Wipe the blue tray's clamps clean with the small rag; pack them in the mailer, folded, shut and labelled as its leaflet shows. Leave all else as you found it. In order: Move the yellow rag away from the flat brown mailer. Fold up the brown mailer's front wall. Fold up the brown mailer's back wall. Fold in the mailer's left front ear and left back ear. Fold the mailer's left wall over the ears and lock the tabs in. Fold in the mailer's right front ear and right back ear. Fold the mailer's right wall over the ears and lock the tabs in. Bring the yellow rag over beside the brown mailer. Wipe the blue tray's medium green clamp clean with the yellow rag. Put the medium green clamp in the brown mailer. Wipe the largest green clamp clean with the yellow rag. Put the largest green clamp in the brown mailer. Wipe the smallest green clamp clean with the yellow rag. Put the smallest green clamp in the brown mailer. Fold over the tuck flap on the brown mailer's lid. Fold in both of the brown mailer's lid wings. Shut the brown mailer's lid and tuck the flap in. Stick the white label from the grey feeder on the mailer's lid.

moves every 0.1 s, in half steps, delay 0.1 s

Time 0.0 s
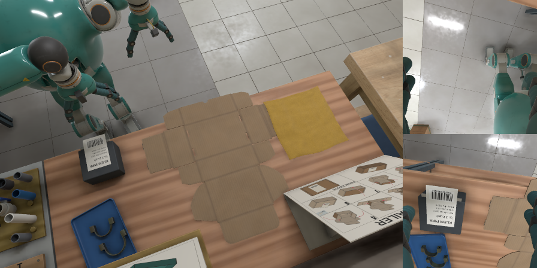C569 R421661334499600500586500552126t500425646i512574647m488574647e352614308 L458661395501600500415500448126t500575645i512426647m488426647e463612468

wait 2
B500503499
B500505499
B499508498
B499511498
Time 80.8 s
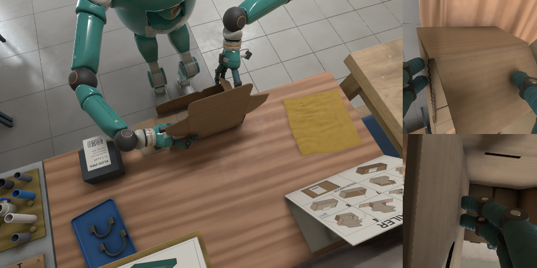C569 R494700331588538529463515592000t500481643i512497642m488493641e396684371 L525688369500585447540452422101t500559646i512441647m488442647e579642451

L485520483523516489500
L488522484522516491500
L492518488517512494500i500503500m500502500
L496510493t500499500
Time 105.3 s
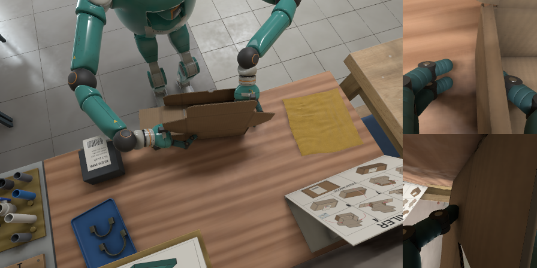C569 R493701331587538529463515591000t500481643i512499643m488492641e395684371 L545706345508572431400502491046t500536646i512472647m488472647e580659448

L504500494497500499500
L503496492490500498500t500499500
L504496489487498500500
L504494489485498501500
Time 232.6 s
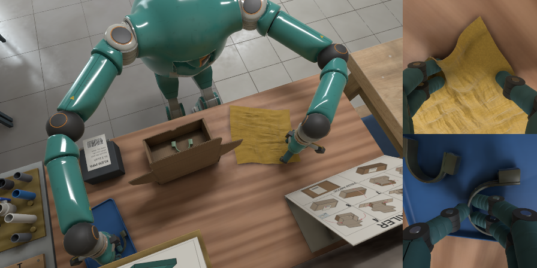C569 R438708232507597479449522583000t500491645i512510646m488508646e409653314 L581709318500600500450500413060t500539646i512462647m488462647e611664385

R503504496
R503506496
hold
hold
Lt500501500
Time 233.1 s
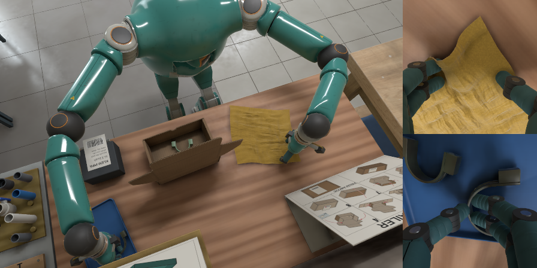C569 R438709232507597479449522583000t500491645i512510646m488508646e409653314 L582709318500600500450500413060t500539646i512462647m488462647e611664385

Lt500501499
R504500498
R504484498
R501466502
R493450521e469468513
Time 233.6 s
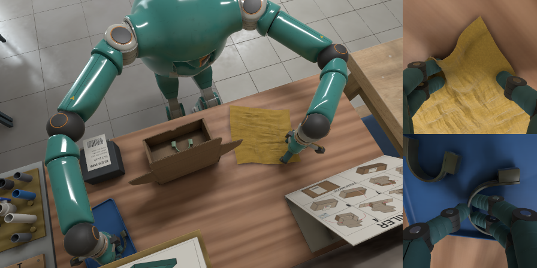C569 R438707232507597479449522583000t500492645i512510646m488508646e409652314 L581709318501600501450501413061t500540645i512462647m488462647e611664385

R485440543e444460527
R479438557 Lm500497501
R480442568502500499500 Lt500500501
R487446578
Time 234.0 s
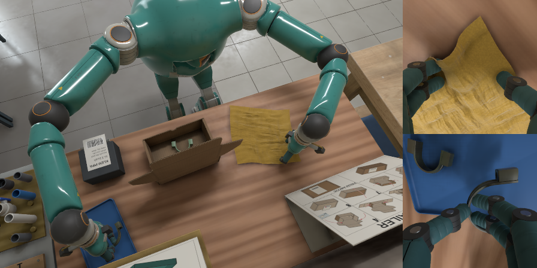C569 R435695240507597478449522583000t500492645i512510646m488508646e399645319 L581709318501600501450501413061t500540645i512462647m488462647e611664385

R496454589503498501500
R505462598
R512468601503498501500 Li500499500
R514472602504498500500
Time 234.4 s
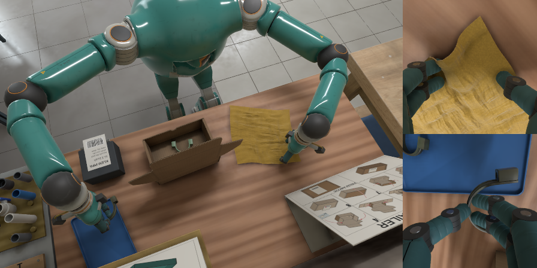C569 R434684259507597478449522583000t500492645i512510646m488508646e384640330 L581709318500600500450501413061t500539646i512462647m488462647e611664385

R520472604504496500500
R528472602 Li500499501
R539476599503496501500 Lt500499500
R554482592504496500500
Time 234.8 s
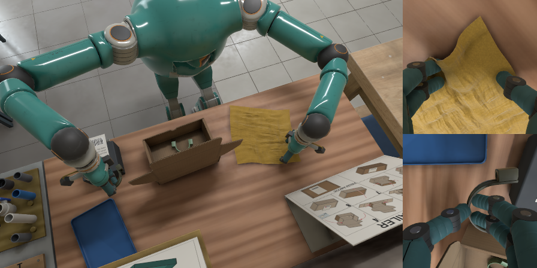C569 R437678282507598479447521582000t500492645i512510646m488508646e376636339 L582709318500600500450500413061t500539646i512462646m488462646e611664385

R568486585505496502500t500520489i500482491
R582492576e535488467
R590496570504496500500e549484458
R592498566504496500500
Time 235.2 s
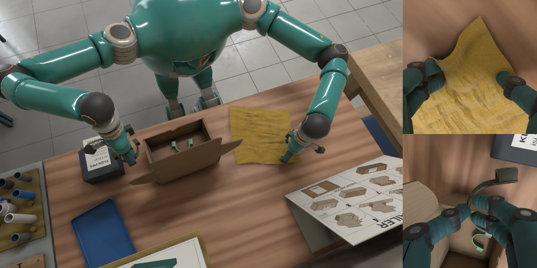C569 R451674302506598481445519581000t500492645i512510646m488508646e379634337 L581709318500600500450500413061t500539646i512462646m488462646e611664385

R591498564503496501500 Lm500498501
R591498564503496501500
R591498564503496501500e589482454
R591500564504496503500e596478460
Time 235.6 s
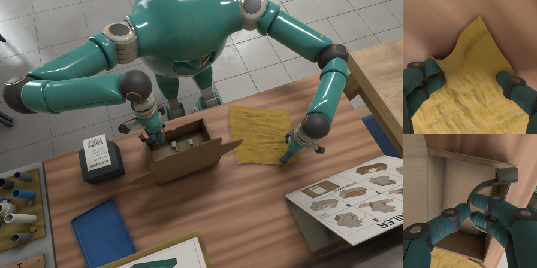C569 R471674316506598483443518580000t500492645i512510646m488508646e394632325 L581709318500600500450500413061t500539646i512462646m488462646e611663385

R591500564504496503500e603478465
R591498564503496501500e608478474
R591500564e612480483
R593502559503496501500e612482492 Li500500502
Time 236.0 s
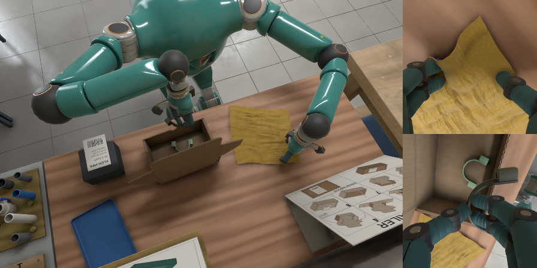C569 R493673333505599484440516578000t500492645i512510646m488508646e424626317 L581709318500600500450500413061t500539646i512462646m488462646e611664385

R596504551504496500500e609486500
R599508539
R602514526502496499500
R603518510
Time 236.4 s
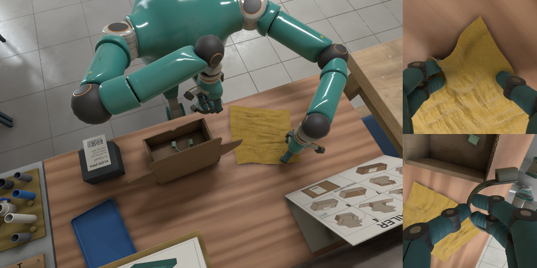C569 R511674342505599486438514577000t500492645i512510646m488508646e442624317 L582709318501600500450501413060t500539646i512462647m488462646e611664385

R603522497501498502500
R600526487501498502500
R600528482502496499500
R599528480 Li500499501
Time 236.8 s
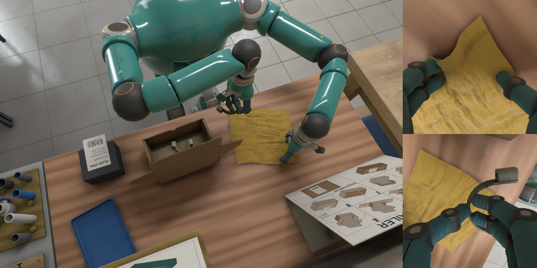C569 R536679343504599487436512576000t500492645i512510646m488508646e467628322 L582709318501600500450501413060t500539646i512462647m488462647e611664385

R595532480500498500500
R576544483500498500500
R554558487
R529568490
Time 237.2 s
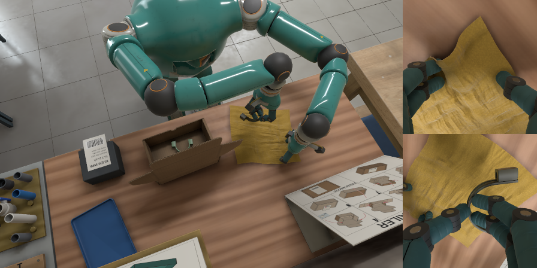C569 R553686340503599488435511575000t500492645i512510646m488508646e479632327 L582709318501600500450501413060t500539646i512462647m488462646e611664385

R511570495
R503564496
R501552497
R501540497
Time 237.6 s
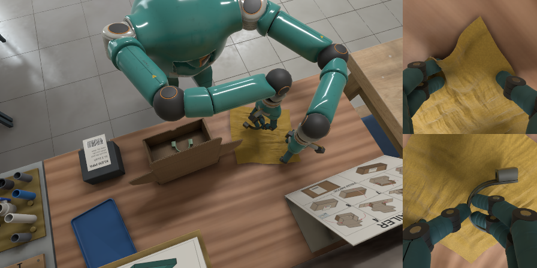C569 R556700339504599488435512575000t500492645i512510646m488508646e482640327 L581709318501600500450501413060t500539646i512462647m488462646e611664385

R501528497
R502514499
Lm500498502
hold
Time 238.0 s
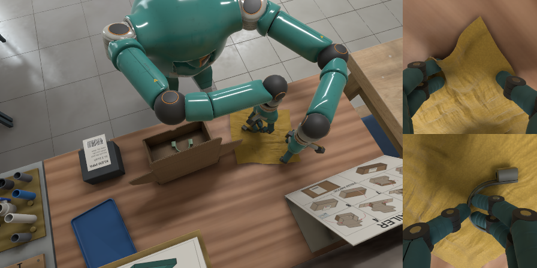C569 R556706339504599488435512575000t500492645i512510646m488508646e482644326 L582709318501600500450501413060t500539646i512462647m488462646e611664385

hold
R501518497 Lt500499499m500498501
R495532504t500519490m500482491
R476526532e487500491
R454510560e481484489
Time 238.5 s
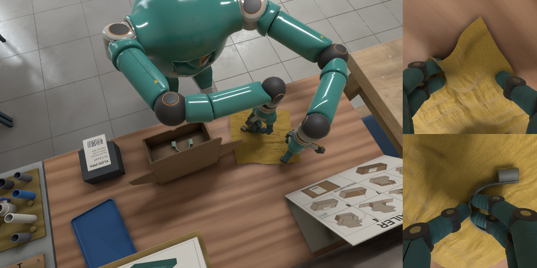C569 R555709339504599488435512575000t500492645i512509646m488508646e482645325 L582709318501600501450501413059t500538645i512462647m488462647e611664385

R441510575 Lt500501501
R447506568
R488490517t500522488i500484493m500484492
R534476459
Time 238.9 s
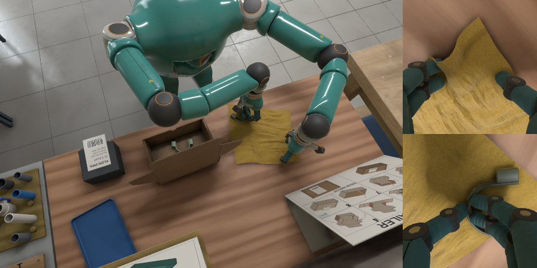C569 R545709353505599488435512575000t500491645i512508645m488507646e478642324 L582709318501600501450501413059t500538645i512462647m488462647e611663385

R559484425
R562506421 Lt500501500i500499500
R538522450
R511526486 Lt500502500
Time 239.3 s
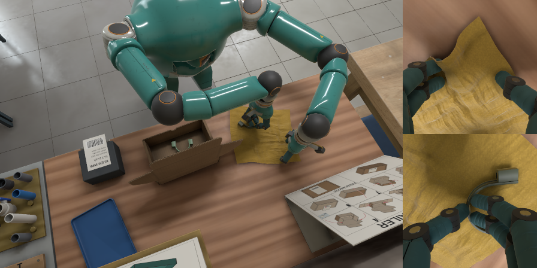C569 R554707341504599489435511575000t500491645i512509646m488507646e481643325 L582709318501600501450501413059t500538645i512462647m488462647e611663385

R478516528
R452508561 Li500498501
R442510577 Lm500497501
R447506568
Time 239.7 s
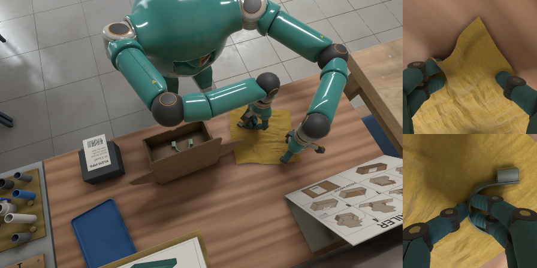C569 R551710346505599488435512575000t500491645i512508646m488507646e480644324 L582709319500600501450501413060t500539645i512462646m488462646e611664385

R486490518
R530476461
R557486425
R562508421 Lt500502501
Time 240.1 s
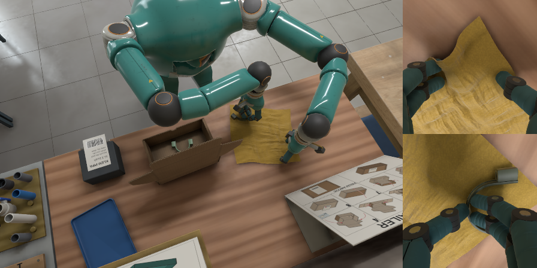C569 R547707350504599488435512575000t500491645i512509646m488507646e478642324 L582709318500600500450501413060t500539645i512462646m488462646e611664385

R538522450 Lm500497502
R510524488 Li500498502
R478516528
R452510561
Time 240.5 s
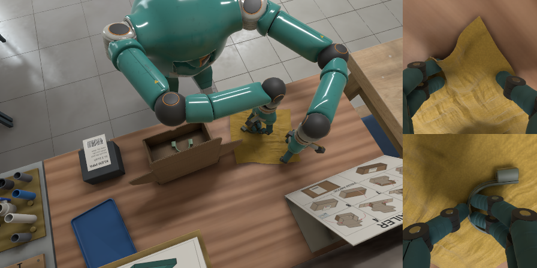C569 R555710339504599489435511575000t500491645i512509646m488507646e482645325 L582709318500600500450500413060t500539646i512462646m488462647e611663385

R440510578e480486487 Lt500501500i500498501
R443510575e486486494 Lm500497501
R463510547
hold
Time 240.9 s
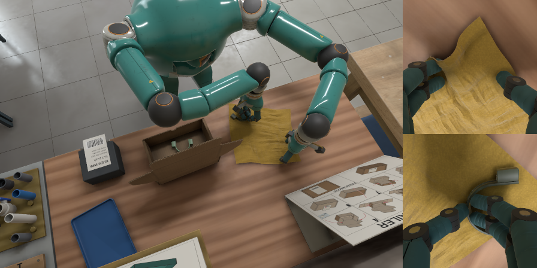C569 R545709354505599488435513575000t500491645i512508646m488507646e478642323 L582709318501600500450501413061t500540646i512462647m488462647e611663385

R495510504
Lt500501500
R499508498 Lt500500499
R507496488 Lt500500499
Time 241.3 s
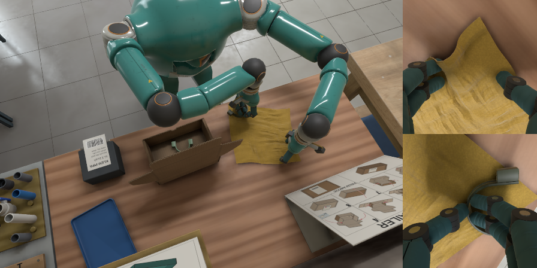C569 R543709356505599488435512575000t500491645i512508646m488507646e478642323 L582709318501600500450501413061t500540646i512462647m488462647e611663385

R518484473
R534480452 Lt500500501
R551486435
R560502426
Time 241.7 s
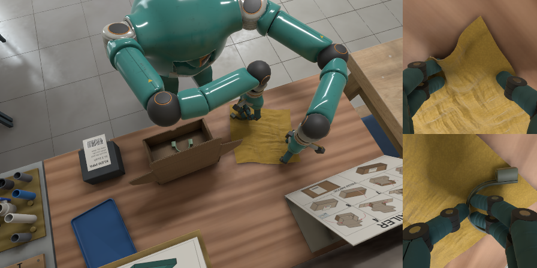C569 R547707350504599488435512575000t500491645i512509646m488507646e478641324 L582709318501600501450501413061t500540645i512462647m488462647e611663385

R554516429
R534524455
R508524489 Lt500499500
R479516530
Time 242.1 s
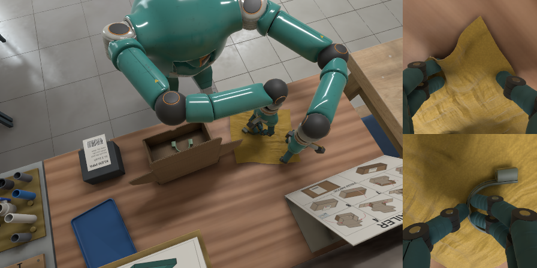C569 R557709337504599489435511575000t500491645i512509646m488507646e482645326 L582709318500600500450501413061t500539646i512462647m488462647e611663385

R453510563 Li500498500m500497500
R440510578
R443508575i500485493m500485493
R464496544
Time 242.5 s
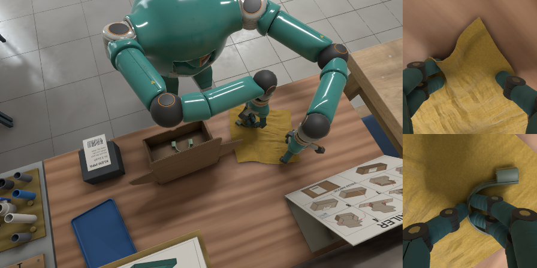C569 R549710347505599488435512575000t500490645i512508645m488507646e479644324 L581709318500600500450500413061t500539646i512461646m488461646e611663385

R493484508 Li500499501m500498501
R526480467 Lt500500499
R548486439 Lm500498502
R557502425 Li500499502
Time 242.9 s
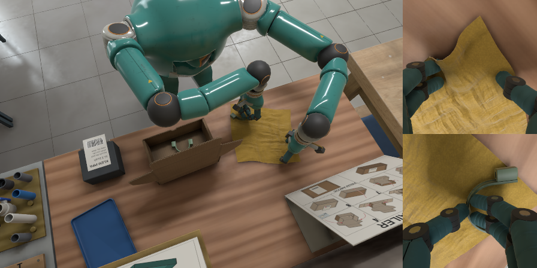C569 R547707350504599488435512575000t500491645i512508646m488507646e478642324 L581709318500600500450500413061t500539645i512461646m488461646e611663385

R556516428
R535524454 Lt500500501
R508524489
R477516531e487496491
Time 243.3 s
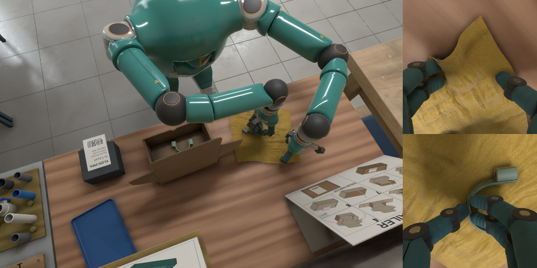C569 R557709337504599489435511575000t500491645i512508646m488507646e483646326 L582709318501600501450501413060t500539645i512462646m488462646e611663385

R453510563e478486486
R440510578e478486486
R443508575
R466496543
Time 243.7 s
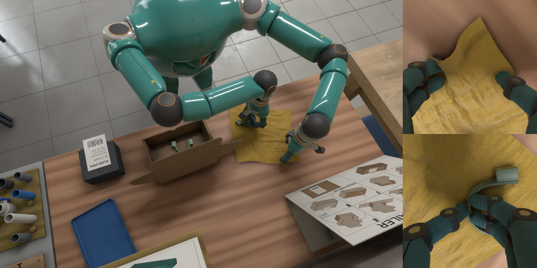C569 R549710348505599488435512575000t500491645i512508645m488507646e479643324 L582709318501600500450501413060t500539646i512462647m488462647e611664385

R495484507
R526480467
R548486439
R557502425
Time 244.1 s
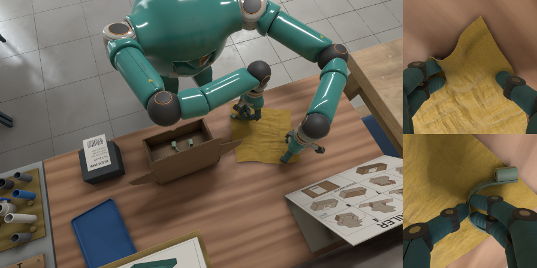C569 R547707350504599488435512575000t500491645i512508646m488507646e478641324 L582709318501600500450501413060t500539646i512462647m488462647e611664385

R554516429
R534524457
R509524491
R478516528
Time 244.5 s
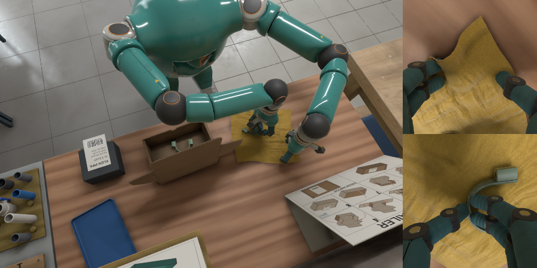C569 R557709337504599489435511575000t500491645i512508646m488507646e483645326 L582709318501600501450501413060t500539646i512462647m488462647e611664385

R452510561
R440510578
R443508575 Lt500501500
R463496547
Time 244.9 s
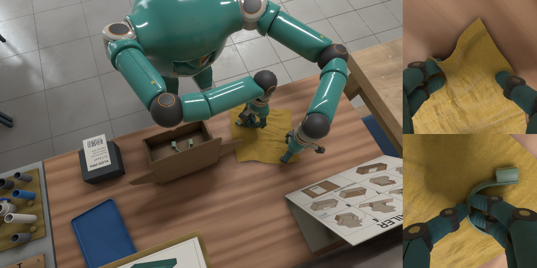C569 R549710347505599488435513575000t500490645i512508645m488506646e479644324 L581709318501600501450501413060t500539646i512462647m488462647e611664385

R486486518t500526486 Li500498501
R515486480 Lm500499501
R537490448 Lt500506501
R552502433m500488493
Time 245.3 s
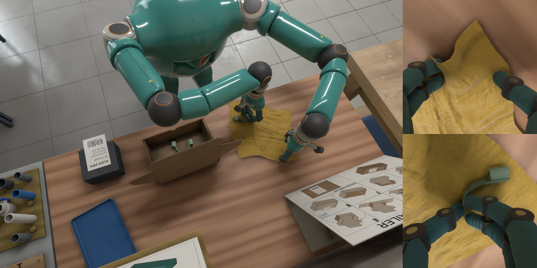C569 R548707349505599488435513575000t500487646i512503643m488503645e478642324 L581709319500600501450501414058t500536645i512462647m488461647e611664385

R555514431m500487493 Lt500505501
R535524454 Lt500503500m500500501
R507526488
R478518528
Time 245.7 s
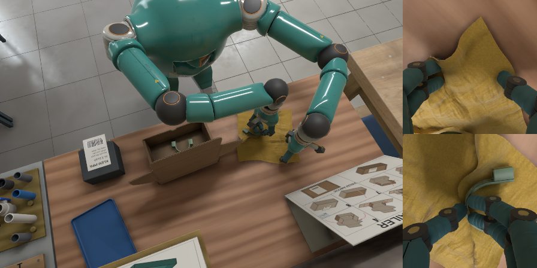C569 R557709337504599489435511575000t500489646i512505644m488504645e483645326 L581709319500600500450501413062t500540646i512462647m488461647e611664385

R451514559e477486485 Lt500498500i500502500m500502500
R439512576 Lt500493499i500505499m500505499
R441512575 Lt500490499i500507499m500508499
R463512547 Li500507500
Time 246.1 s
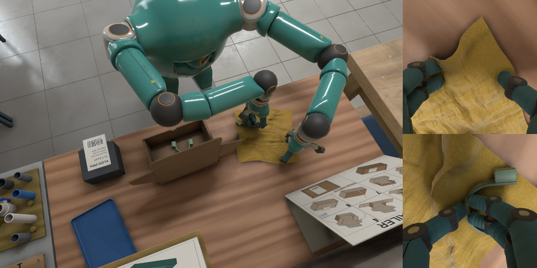C569 R549710347505599488435512575000t500489646i512506644m488504644e479643324 L582709319501600500450501413061t500540645i512462646m488461646e611664385

hold
R494512505
Lt500500501m500504501
Li500503501
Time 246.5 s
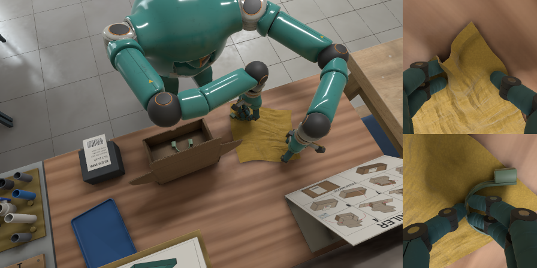C569 R545709353505599488435512575000t500488646i512506644m488504644e478642323 L582709319500600500450500413050t500532644i512466645m488465645e612664386

R496508502 Lt500501501m500503501
R500496500
R505482493 Li500502501
R526478467 Lt500502501
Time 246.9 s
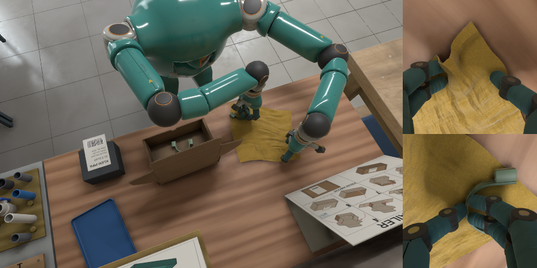C569 R545708353504599488435512575000t500489646i512507645m488505645e478642323 L582709319500600500450500413050t500532645i512466646m488465646e612664386

R546484440 Lm500502501
R557500425
R555516426
R534524455 Lt500502500
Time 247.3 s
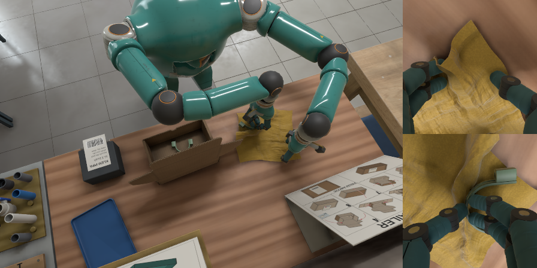C569 R554706340504599489435511575000t500490646i512507645m488505645e480642325 L582709319500600500450500413050t500532645i512466646m488465646e612664386

R508524489
R476516529
R452510561
R439508576
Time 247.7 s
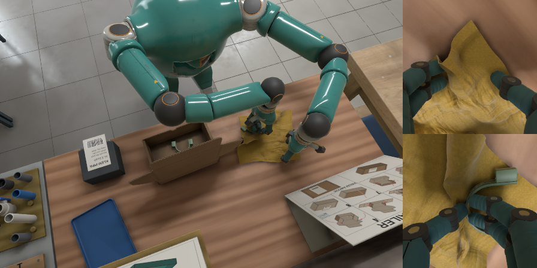C569 R554709341504599488435512575000t500489646i512507645m488505645e481645325 L582709319501600500450500413050t500533645i512466646m488465646e612664386

R442506573
R466496543
R492484511
R523478469
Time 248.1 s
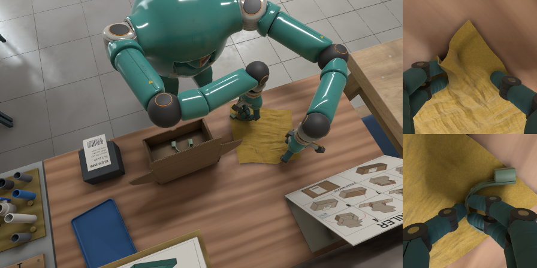C569 R545708353505599488435512575000t500489646i512506645m488504645e478643323 L582709319500600500450500413050t500533645i512467646m488465646e612664385

R547484437
R557502425
R556516428
R535524454
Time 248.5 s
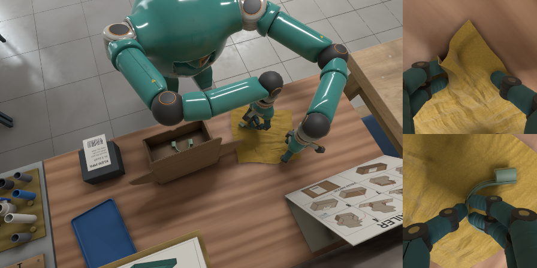C569 R554707340504599489435511575000t500490646i512507645m488505645e480643325 L582709319500600500450500413050t500533645i512467646m488466646e611664385

R508524489
R477516531
R453508563e475484485
R441510575
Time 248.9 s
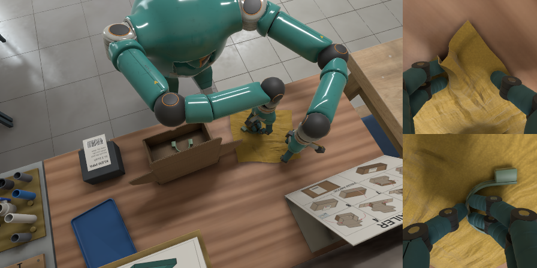C569 R554709341505599488435512575000t500489646i512506645m488505645e481645325 L582709319500600500450500413050t500533645i512467646m488466646e611664385

R442508573
R464496544
R495484507
R527480464
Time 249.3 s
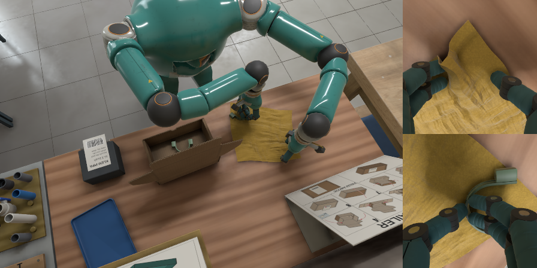C569 R545708353505599488435512575000t500490646i512507645m488505645e478642323 L582709319500600500450500413050t500533645i512467646m488466646e611664386

R550484438
R557500425
R554516429
R534524455
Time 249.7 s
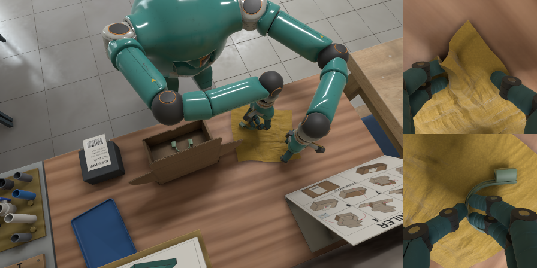C569 R554706340504599489435511575000t500490646i512507645m488505645e480643325 L582709319500600500450500413050t500533645i512467646m488466646e611664386

R508526489
R479516530
R452508561
R439510576
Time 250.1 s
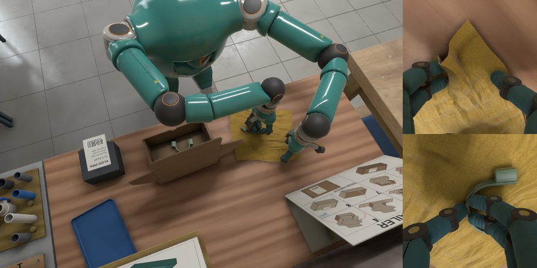C569 R554709341505599488435512575000t500489646i512507645m488505645e482645325 L582709319500600500450500413050t500533645i512467646m488466646e611664386

R443510575
R463510547
R484510517
hold
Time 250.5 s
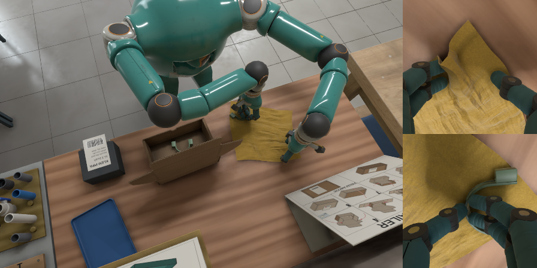C569 R545709353505599488435513575000t500489646i512507645m488505645e478643323 L582709319500600500450500413050t500533645i512467646m488466646e611664386

hold
hold
R501496497 L504526498
R508484489 L504528498
R529482464
